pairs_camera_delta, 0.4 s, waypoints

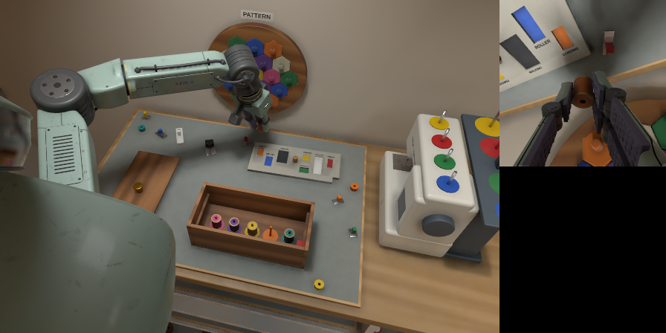R 31 -119 1029, 21 41 89, -79 -46 40, 21. Base. Camera 788, 0 -65 -76

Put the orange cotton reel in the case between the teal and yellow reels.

position x=+6 y=+92 z=-126 rotation rx=+0.2 ry=+17.5 rz=+20.6 grip=-8 | base forward=+0 left=+0 turn_left=+0.0
